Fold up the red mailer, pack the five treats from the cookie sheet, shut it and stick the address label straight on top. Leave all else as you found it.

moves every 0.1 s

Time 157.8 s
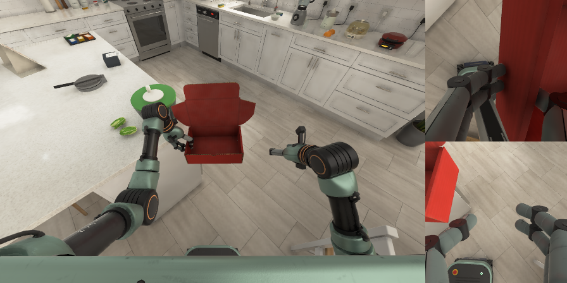C552 R563618331495576565600500507049t500467645i512533647m488533647e588622234 L466647355536593499593464498005t500526644i512504645m488504645e444613278 E500552

B513495500
B520492500
B526489499
Lt500479492i500516490m500515491 B532487499
B536485499
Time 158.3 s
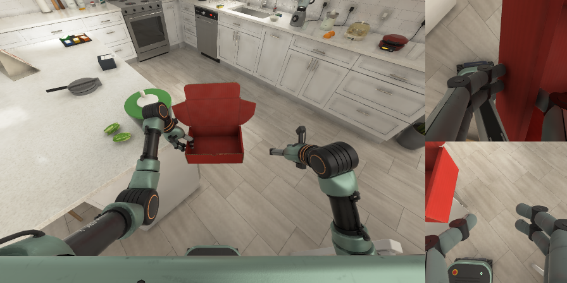C552 R564618332495576565600500507049t500467645i512533647m488533647e587621232 L467647355536593499593464498005t500526644i512504645m488504645e443613277 E500552

B541483499
B545481498
B551479498
B554478498
B558476498
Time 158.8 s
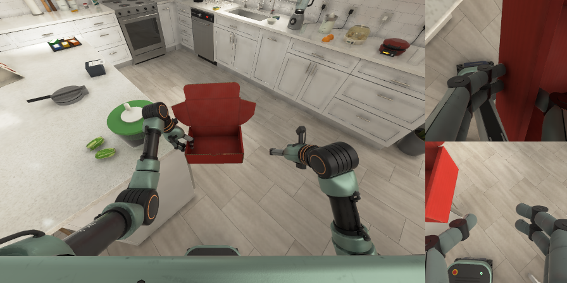C552 R564618332496576565600500507049t500467645i512533647m488533647e589621235 L467647355536593499593464498005t500526644i512504645m488504645e444613279 E500552

B560475498
B563474497
B565473497
B566472498
B568472498
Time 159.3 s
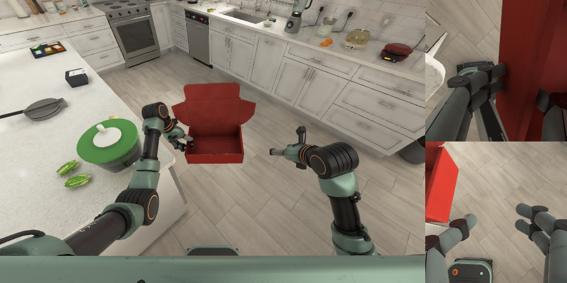C552 R564618331496576565600500507049t500467645i512533647m488533647e587621230 L467647355536593499593464498005t500526644i512504645m488504645e443613275 E500552

B567472497
B568472497
L500499499 B566473498
B565473498
B563474498
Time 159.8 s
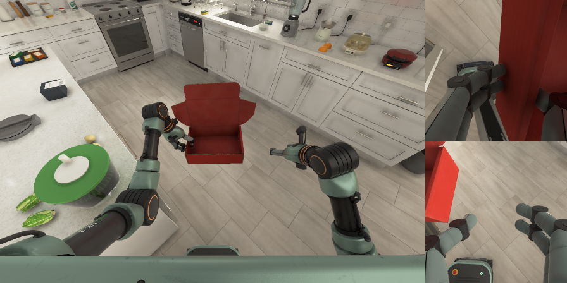C552 R564618331495576565600500507049t500467645i512533647m488533647e589621233 L467647354536593499593464498005t500526644i512504645m488504645e444613278 E500552

B560475497
B557476497
B555477498
B551479499
B546481498
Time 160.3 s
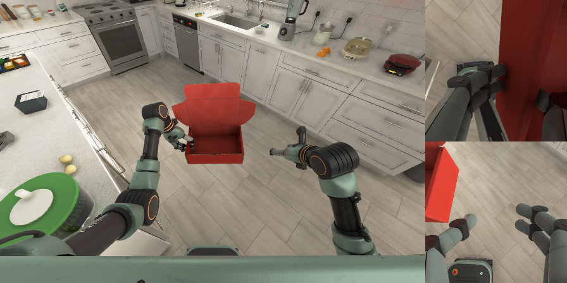C552 R564618331495576565600500507049t500467645i512533647m488533647e587621230 L467647354536593499593464498005t500526644i512504645m488504645e443613274 E500552

B543482498
B537485499
B531487499
B526489499
B521491499
